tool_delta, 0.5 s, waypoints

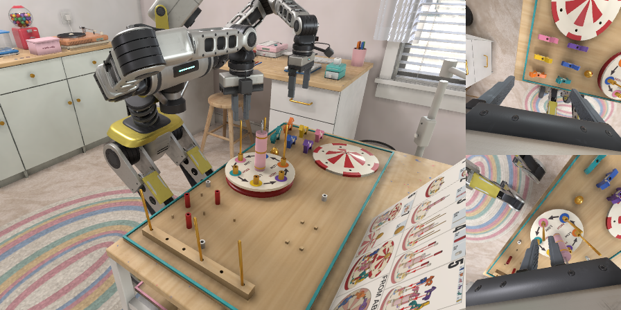R 24 341 823, 1 100 0, 95 -1 30, 20. L 231 342 1063, 0 100 0, -56 0 -83, 110. Base. Camera 527, 0 50 87, 100 0 0

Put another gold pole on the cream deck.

R433460445500501525504 L500500500 B500500500
